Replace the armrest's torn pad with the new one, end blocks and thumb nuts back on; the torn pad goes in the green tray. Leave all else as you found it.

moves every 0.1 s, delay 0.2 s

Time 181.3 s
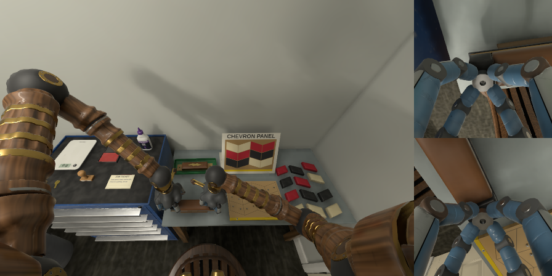C547 R505697319500600500594500534022t500479679i521500679m501520678r479500678e598660285 L453697318501600500579500561024t500522677i523499677m499478677r478500677e388547336

R500499498500500500500t500499500i501500500m500501500r499500500e505493510 L500499499500502500500t500501500i501500500m500499500r499500500e493506497
R500500498500501500500t500499500m500501500r499500500e505494509 L500499499500502500500t500501500i501500500m500499500r499500500e492506497
R501500499500501500500t500498499i501500499m499501499r498500499e502497506 L501499499500502500500t500502500i502500500m500498500r498500500e492507497
R501498499500501500500t500498499i502500499m499502499r497500499e501498504 L500497499t500502500i502500500m500498500r498500500e491507496
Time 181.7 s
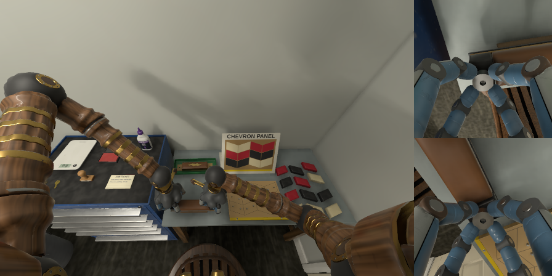C547 R505697319500600500594500533025t500477679i523500680m501522679r478501678e599658288 L453697318501600499580500560028t500524678i524499678m499477678r477501678e385549336

R500489499t500493499i507500499m499507499r493499500e501494511 L500489499t500507500i507501500m501493500r492500500e487502493
R501478499t500488500i514501499m500512500r487499501e504486522 L500480499t500513501i513501501m501487501r486500501e482498489
R504471500t500485501i516501500m500516501r483499501e509478531 L498474499t500517501i518501501m501482501r482499501e475497484
R509466501t500484501i517500501m500518501r481500501e514470536 L496470500t500517501i518500501m500481501r482499501e472495480
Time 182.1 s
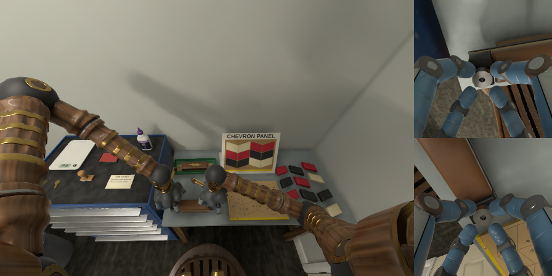C547 R506692319500600500595500532040t500469678i530500678m500529678r471500678e601654294 L453692318501600499581500558043t500532678i531499678m499469678r469501678e378550332

R517463502499499500500t500486501i514500501m500516501r485500501e523459538 L491464501500499500500t500512500e477480479
R524461503t500491500r491500500e528457531 L486460502t500506500i507500500m500493500r493500500e477471476
R529460503499499500500i505500500e527468515 L483458502500499500500r497500500e473471470
R531461503499498500500e524478504 L481458501500498500500e471475466
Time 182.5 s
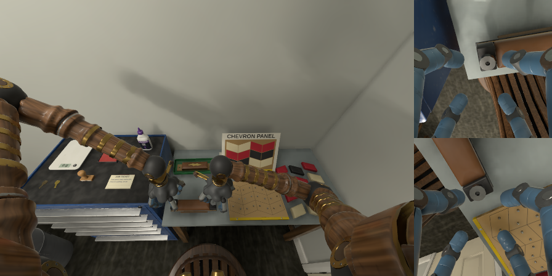C547 R513676320500600501595500533077t500451679i548500679m500548679r451500679e610638308 L449677319501600500581500559078t500549679i549500679m500451679r452500679e367543322

R529466503e527470507 L482463502e473483467
R524472503e529459513 L485471501500499500500e482485474
R515483502e519469511 L491483501e493488486
R506494501499499500500 Le499496496
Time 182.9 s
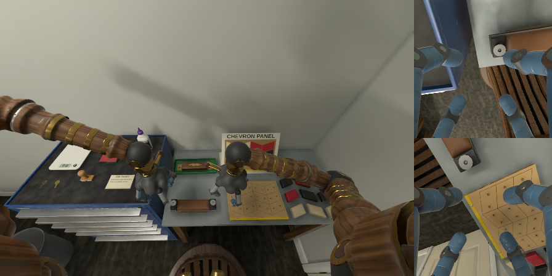C547 R523663322500600501594500534080t500450679i550500679m500550679r450500679e619630310 L442662321501600500580499560079t500550679i550500679m500451679r451500679e357535311

hold
R500500500500500500500
hold
hold
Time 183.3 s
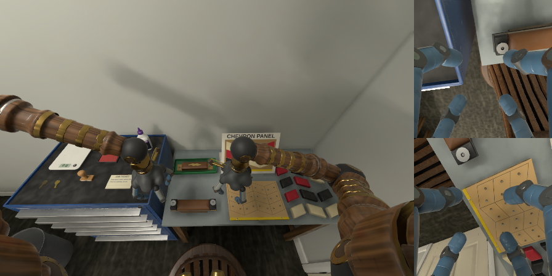C547 R526660322500600500594500535080t500450679i550500679m500550679r450500679e624622312 L441659321501600500579500561079t500550679i550500679m500451679r451500679e354531306

hold
hold
L501500500
hold
hold
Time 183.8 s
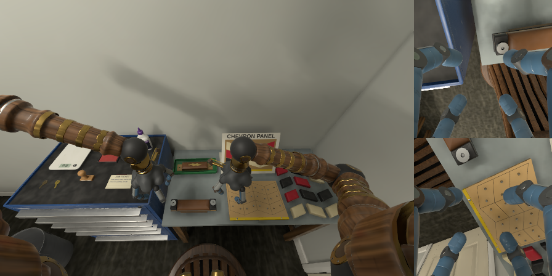C547 R526660322500600500594500535080t500450679i550500679m500550679r450500679e624622313 L441659321501600500579499561079t500550679i550500679m500451679r451500679e354531306

hold
hold
hold
hold
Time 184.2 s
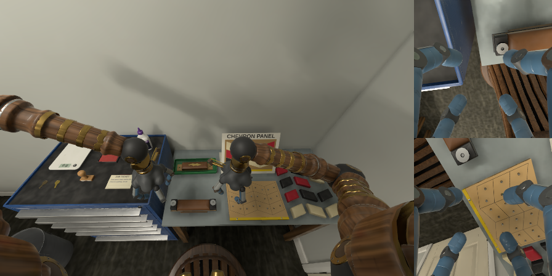C547 R526660322500600500594500535080t500450679i550500679m500550679r450500679e624622313 L441659321501600500579500561079t500550679i550500679m500451679r451500679e355532307

hold
hold
hold
hold
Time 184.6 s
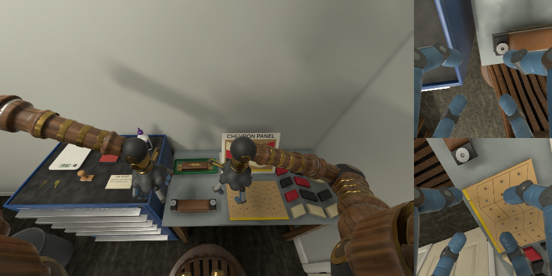C547 R526660322500600500594500535080t500450679i550500679m500550679r450500679e624622313 L441659321501600500579500561079t500550679i550500679m500451679r451500679e355532307

done
